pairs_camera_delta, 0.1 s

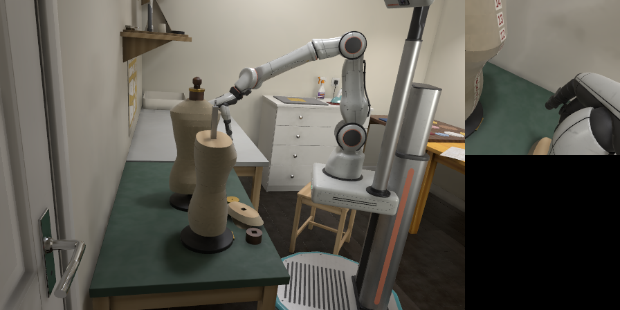R -90 -85 1463, -14 97 21, -99 -13 -8, 97, tips 22 -14 176, 22 146 177, 9 62 105, -14 57 94, -31 56 85. Base. Camera 608, 8 -94 -32

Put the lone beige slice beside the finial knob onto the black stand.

position x=-19 y=+30 z=+40 rotation rx=+2.2 ry=+0.4 rz=-0.7 grip=+1 thumb thumb_x=+0 thumb_y=+0 thumb_z=+0 index index_x=+0 index_y=+0 index_z=+0 middle middle_x=+0 middle_y=+0 middle_z=+0 ring ring_x=+0 ring_y=+0 ring_z=+0 little little_x=+0 little_y=+0 little_z=+0 | base forward=+0 left=+0 turn_left=+0.0
